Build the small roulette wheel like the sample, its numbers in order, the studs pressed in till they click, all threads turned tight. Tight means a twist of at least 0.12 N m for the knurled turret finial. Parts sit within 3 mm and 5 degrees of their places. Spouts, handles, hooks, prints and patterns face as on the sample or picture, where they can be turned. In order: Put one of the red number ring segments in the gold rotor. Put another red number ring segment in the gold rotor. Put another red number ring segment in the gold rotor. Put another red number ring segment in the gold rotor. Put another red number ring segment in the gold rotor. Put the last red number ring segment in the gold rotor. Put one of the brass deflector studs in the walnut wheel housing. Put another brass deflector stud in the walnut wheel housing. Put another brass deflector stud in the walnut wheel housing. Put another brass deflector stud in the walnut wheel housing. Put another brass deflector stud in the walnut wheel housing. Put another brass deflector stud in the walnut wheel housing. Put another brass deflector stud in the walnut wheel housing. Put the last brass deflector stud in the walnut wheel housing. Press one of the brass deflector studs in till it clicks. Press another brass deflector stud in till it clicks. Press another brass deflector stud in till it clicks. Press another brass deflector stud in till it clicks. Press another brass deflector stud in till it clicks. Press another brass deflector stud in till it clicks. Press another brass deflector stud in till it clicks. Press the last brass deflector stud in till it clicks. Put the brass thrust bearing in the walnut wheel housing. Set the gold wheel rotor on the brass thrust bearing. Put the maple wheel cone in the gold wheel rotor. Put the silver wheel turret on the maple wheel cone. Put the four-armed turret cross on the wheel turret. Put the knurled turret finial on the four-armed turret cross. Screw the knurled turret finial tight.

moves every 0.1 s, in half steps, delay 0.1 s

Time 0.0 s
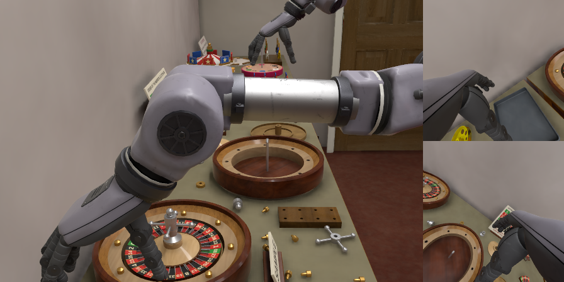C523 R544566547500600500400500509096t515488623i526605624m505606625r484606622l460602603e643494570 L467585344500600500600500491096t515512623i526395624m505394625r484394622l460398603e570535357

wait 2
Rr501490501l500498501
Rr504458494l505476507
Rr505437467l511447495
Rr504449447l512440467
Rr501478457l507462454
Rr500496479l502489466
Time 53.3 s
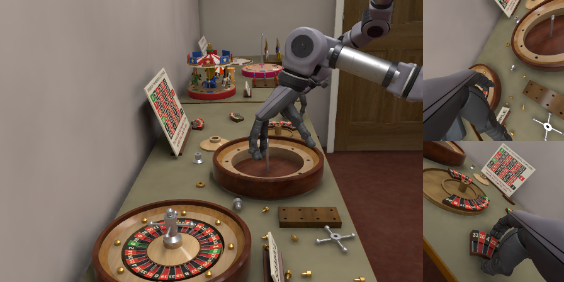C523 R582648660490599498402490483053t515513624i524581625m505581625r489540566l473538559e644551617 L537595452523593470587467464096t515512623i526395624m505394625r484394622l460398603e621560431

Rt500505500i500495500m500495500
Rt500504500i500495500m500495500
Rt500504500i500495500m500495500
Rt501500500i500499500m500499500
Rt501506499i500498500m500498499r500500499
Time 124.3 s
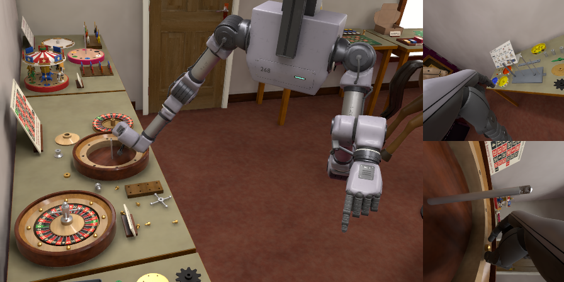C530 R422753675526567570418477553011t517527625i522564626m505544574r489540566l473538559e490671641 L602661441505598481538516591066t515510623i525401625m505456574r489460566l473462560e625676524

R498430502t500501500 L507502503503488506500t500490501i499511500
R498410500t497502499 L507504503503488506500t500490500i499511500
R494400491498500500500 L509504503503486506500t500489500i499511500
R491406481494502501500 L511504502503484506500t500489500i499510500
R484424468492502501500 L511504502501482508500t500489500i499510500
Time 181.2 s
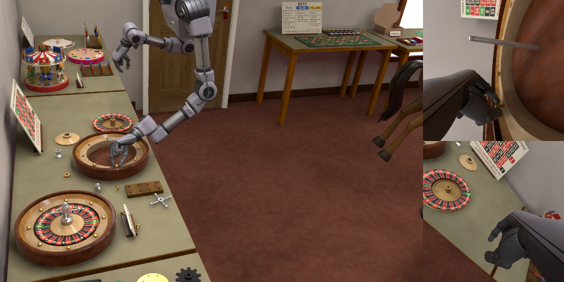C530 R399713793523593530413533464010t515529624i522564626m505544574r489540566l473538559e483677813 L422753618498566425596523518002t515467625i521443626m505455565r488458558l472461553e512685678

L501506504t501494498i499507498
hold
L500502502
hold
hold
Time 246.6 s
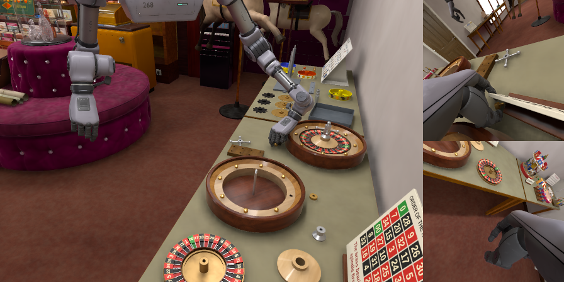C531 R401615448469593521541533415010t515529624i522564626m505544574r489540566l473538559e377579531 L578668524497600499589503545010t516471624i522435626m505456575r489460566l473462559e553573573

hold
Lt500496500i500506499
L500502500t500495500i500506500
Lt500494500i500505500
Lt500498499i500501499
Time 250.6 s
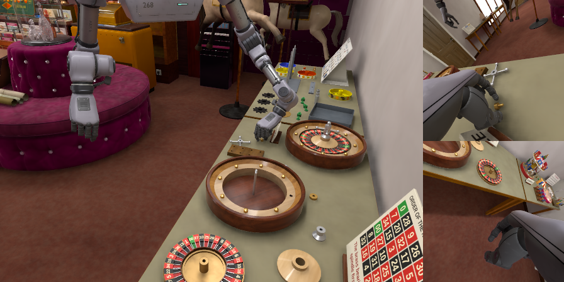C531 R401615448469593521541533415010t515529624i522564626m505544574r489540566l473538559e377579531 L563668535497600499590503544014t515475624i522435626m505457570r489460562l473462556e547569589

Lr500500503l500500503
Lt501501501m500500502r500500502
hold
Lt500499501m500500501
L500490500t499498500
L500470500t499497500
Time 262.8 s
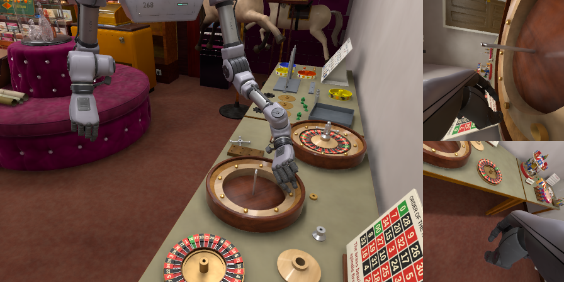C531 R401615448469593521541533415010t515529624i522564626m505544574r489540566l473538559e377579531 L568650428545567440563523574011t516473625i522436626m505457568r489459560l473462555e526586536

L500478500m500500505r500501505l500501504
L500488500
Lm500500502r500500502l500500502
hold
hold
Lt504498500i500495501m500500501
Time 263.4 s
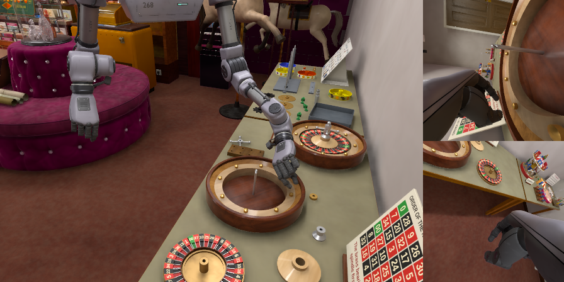C531 R401615448469593521541533415010t515529624i522564626m505544574r489540566l473538559e377579531 L568647428545567440563524574009t515471625i522436626m505457574r489460566l473462559e525586538

Lt528485496i502474501m500501515r500501507l500500501
Lt546467484i505447492m500471545r500492533l501501513
Lt545451468i506438479m500419544r497451553l496478540
Lt519444458i505453476m500398514r492407532l487435537
Lt493455464i503474481m500423486r491405497l483419511
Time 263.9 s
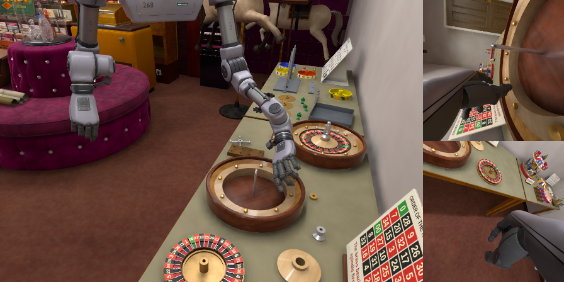C531 R401615448469593521541533415010t515529624i522564626m505544574r489540566l473538559e377579531 L568647428545567440563524574030t571423595i529371610m505385625r486414621l469441600e525586538

Lt486474480r494442477l487441489
Lt490492495i500500501m500493494r498480484
Lt497506505i497523518m500522513r500503502l499497497
Lt496521512i494555527m500569515r504543521l505521512
Lt486534511i492576520m500596482r508589505l512557510
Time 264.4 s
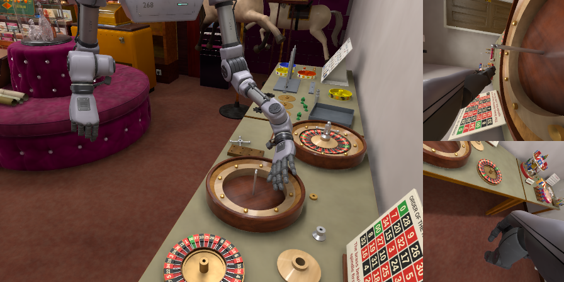C531 R401615448469593521541533415010t515529624i522564626m505544574r489540566l473538559e377579531 L568647428545567440563524574007t556405581i527385620m505381623r481369609l458388594e525586538

Lt473544503i494564506m500576454r507590466l515575479
Lt470539495m500534455r504557450l511555458
Lt480524494i499513497m500507478
Li500503499m500501493
Lt496503497i500505499r500500494l500500495
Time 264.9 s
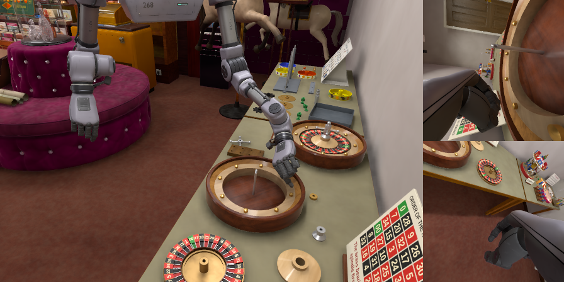C531 R401615448469593521541533415010t515529624i522564626m505544574r489540566l473538559e377579531 L568647428545567440563524574000t524453582i521448626m505457576r489461571l473462561e525586538

L497490500502502501500t497503498
L495472503505504504500t498502499i500504499l500500499
L487458507511506509500
L477454512516512515500
L469460519520514519500
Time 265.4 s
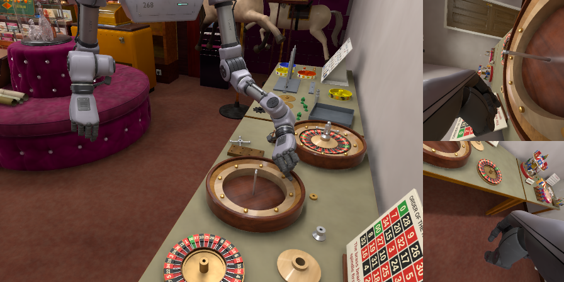C531 R401615448469593521541533415010t515529624i522564626m505544574r489540566l473538559e377579531 L565639430537573443566523572000t521456580i520453625m505457574r489460567l473462559e524586540

L465464524524516522500
L461470523525518523500
L461474523527518524500
L464476522525516523500
L469484519521514522500
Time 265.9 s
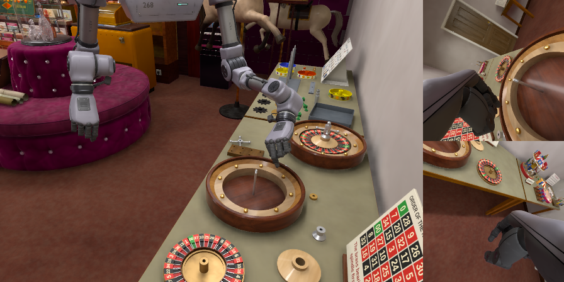C531 R401615448469593521541533415010t515529624i522564626m505544574r489540566l473538559e377579531 L554632437514590458571521567000t521456580i520453625m505457574r489460567l473462559e526586540

L476490514516512518500
L484496507511510512500
L491502505508506506500
L495506503506504505500
L497506500
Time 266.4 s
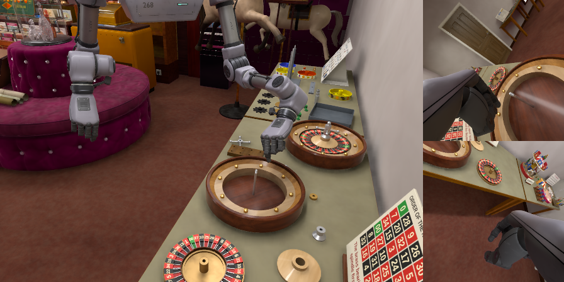C531 R401615448469593521541533415010t515529624i522564626m505544574r489540566l473538559e377579531 L549632440501594467574521563000t521456580i520453625m505457574r489460567l473462559e528585537

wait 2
L500500500
hold
B503497500
B510490500
B520480500
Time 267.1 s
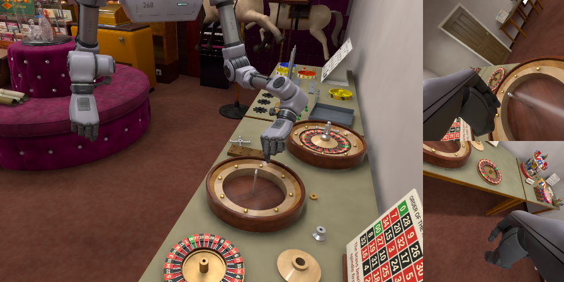C531 R401615448469593521541533415010t515529624i522564626m505544574r489540566l473538559e376579529 L549632439501594467574521563000t521456580i520453625m505457574r489460567l473462559e527585535

B530470500
B538462500
B542458501
B541458501
B539460501
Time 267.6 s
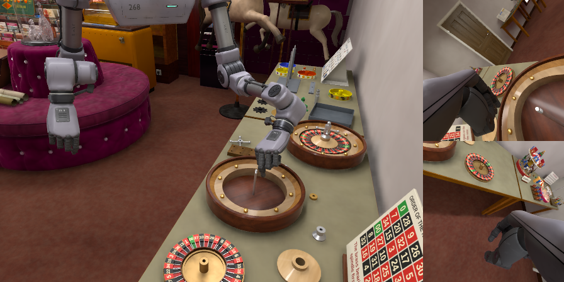C531 R392615424469593521541533415010t515529624i522564626m505544574r489540566l473538559e366579503 L540632415501594467574522563000t521456580i520453625m505457574r489460567l473462559e517585510

B532467500
B524476500
B514487500
hold
hold
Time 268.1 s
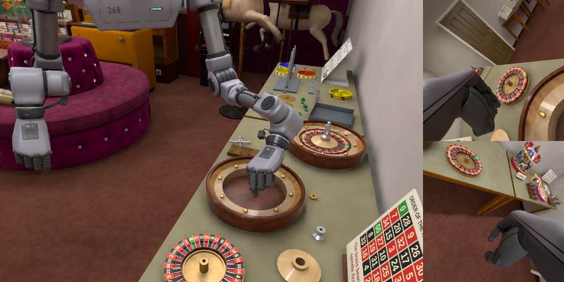C531 R385615405469593521541533415010t515529624i522564626m505544574r489540566l473538559e360579488 L533632397501594467574522563000t521456580i520453625m505457574r489460567l473462559e511585495

hold
hold
hold
hold
L497506510507502503500
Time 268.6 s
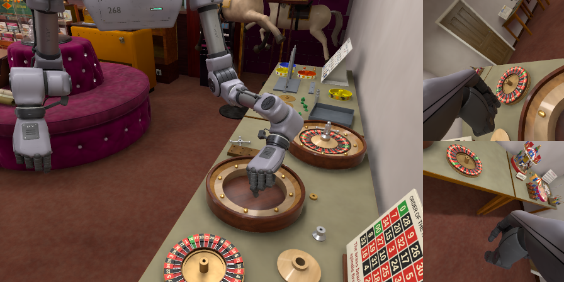C531 R385615406469593521541533415010t515529624i522564626m505544574r489540566l473538559e360579489 L533632398501594467574521564000t521456580i520453625m505457574r489460567l473462559e512585495

L492512519515506507500
L488526531524508512500
L484540536527508514500
L486558533524508512500
L491566521517506508500
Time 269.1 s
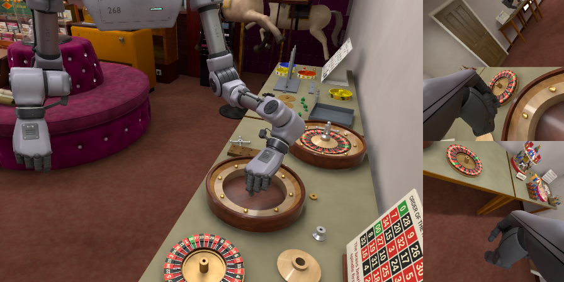C531 R385615406469593521541533415010t515529624i522564626m505544574r489540566l473538559e360579489 L530639405491598484576517563000t521456580i520453625m505457574r489460567l473462559e513584492

L494558511509504505500
L499542504
L500528500
L500518500
hold
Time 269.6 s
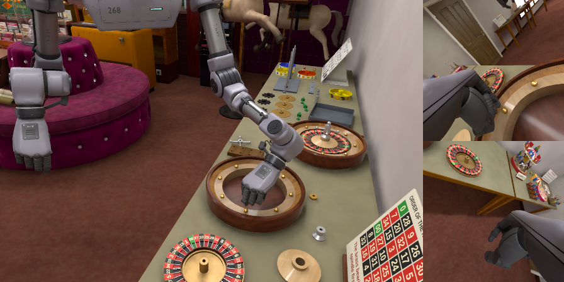C531 R385615406469593521541533415010t515529624i522564626m505544574r489540566l473538559e360579489 L529651407488599490577516562000t521456580i520453625m505457574r489460567l473462559e513583488

hold
hold
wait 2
L500504500
L502508501
L502510501
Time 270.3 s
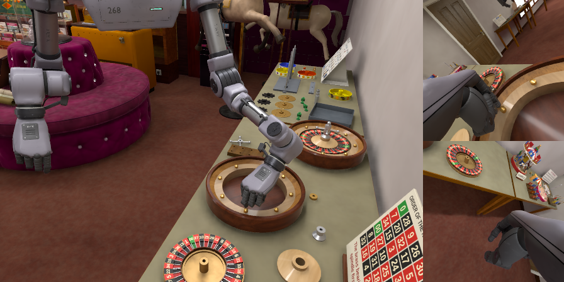C531 R385615406469593521541533415010t515529624i522564626m505544574r489540566l473538559e360579489 L529652407488599490577516562000t521456580i520453625m505457574r489460567l473462559e513583488

L500510500
L500510500
L499512504
L498516509
L496524515
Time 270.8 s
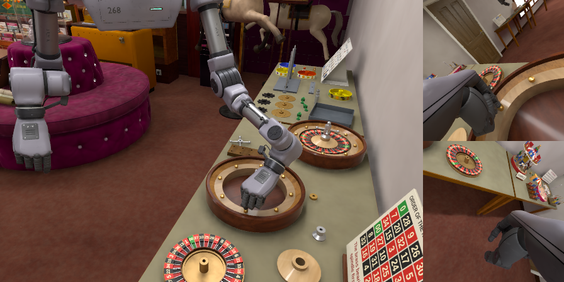C531 R385615406469593521541533415010t515529624i522564626m505544574r489540566l473538559e360579489 L529654407488599489577516562000t521456580i520453625m505457574r489460567l473462559e514583487

L495530519503500500500
L493536525
L492544529
L491548534
L492550535
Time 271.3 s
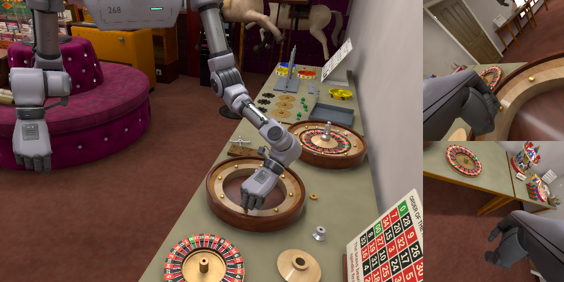C531 R386615405469593520541533415010t515529624i522564626m505544574r489540566l473538559e360579489 L529655407487598488577518561000t521456580i520454624m505457574r489460567l473462559e513583488

Li500498501
hold
Li500498501
L491548534
L490544531
L491538526
L494532521
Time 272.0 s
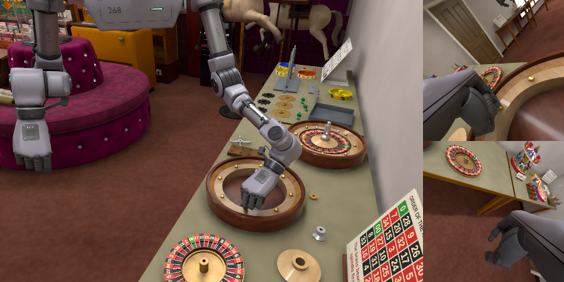C531 R386615405469593520541533415010t515529624i522564626m505544574r489540566l473538559e360579489 L529655408487598488577517562000t521456580i520452625m505457574r489460567l473462559e513583489

L496524515
L497516510
L498508506
L499500502i500501500
L500492500
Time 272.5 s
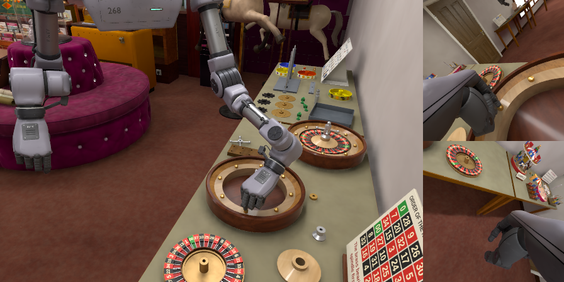C531 R385615406469593521541533415010t515529624i522564626m505544574r489540566l473538559e360579489 L529655408488599490577516562000t521456580i520452625m505457574r489460567l473462559e514583487

L500474497
L496462502
L477470522
L451488548
L434498560
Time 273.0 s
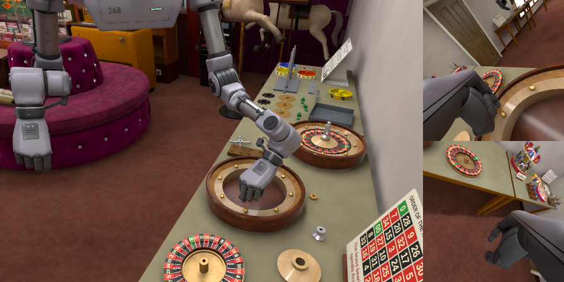C531 R385615406469593521541533415010t515529624i522564626m505544574r489540566l473538559e360579489 L524648412488599490577515562000t521456580i520454624m505457574r489460567l473462559e509586495

L432502561
L447506550
L461512538
L479520519
L492526507
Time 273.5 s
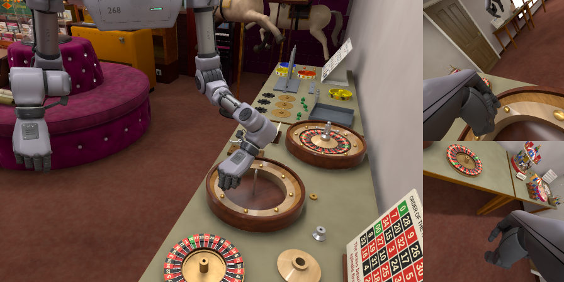C531 R385615406469593521541533415010t515529624i522564626m505544574r489540566l473538559e360579489 L511650424488599490577515562000t521456580i520454624m505457574r489460567l473462559e498588508

L500522500
L500516500
L499514502
L499512502
L498514506
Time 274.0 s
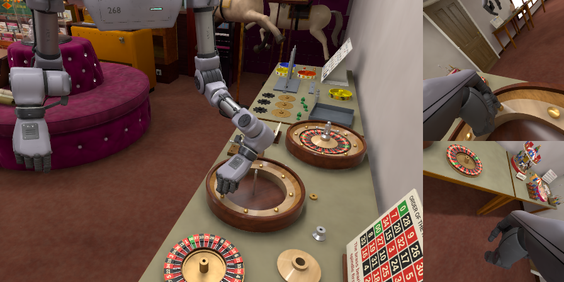C531 R385615406469593521541533415010t515529624i522564626m505544574r489540566l473538559e360579489 L511654424488599490577516562000t521456580i520454624m505457574r489460567l473462559e498588507

L498520512
L499528517
L498534522
L497538526i500498501
L496542527i500498501
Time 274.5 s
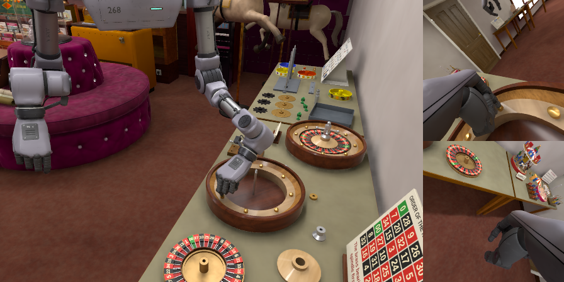C531 R385615406469593521541533415010t515529624i522564626m505544574r489540566l473538559e360579489 L511655424487598488577517562000t521456580i520453624m505457574r489460567l473462559e498588508

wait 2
L494544526
hold
L494542526
L495538525i500498501
L496534520
L497528516
L497520510i500499500
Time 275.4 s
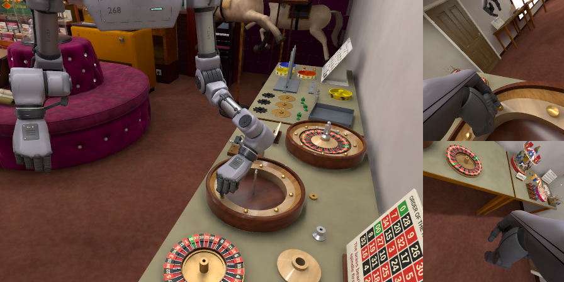C531 R385615406469593521541533415010t515529624i522564626m505544574r489540566l473538559e360579489 L511655424487598488577517562000t521456580i521452625m505457574r489460567l473462559e499588508

L498514506i500501500
L499506502
L502500501i500498501
L501492498i500501500
L501474498
